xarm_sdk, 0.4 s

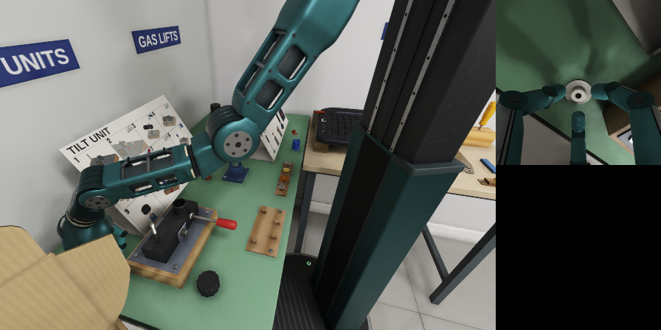R 592 76 29, 0 0 -100, -99 10 0, 37, tips 0 -27 152, 23 13 152, -23 13 152. Base. Camera 281 431 529, -8 -82 -57, -99 10 -1
arm.set_servo_cartesian([591.9, 76.1, 29.4, 179.9, 0.1, -96.0])
arm.set_gripper_position(211)
arm.move_thumb(0.0, -26.6, 152.3)
arm.move_index(23.1, 13.3, 152.3)
arm.move_middle(-23.1, 13.3, 152.3)
base.move(0.0, 0.0, 0.0)

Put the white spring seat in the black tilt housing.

arm.set_servo_cartesian([591.6, 76.8, 19.7, 179.9, 0.0, -95.4])
arm.set_gripper_position(145)
arm.move_thumb(0.0, -19.1, 152.4)
arm.move_index(17.8, 10.6, 152.3)
arm.move_middle(-17.7, 10.5, 152.4)
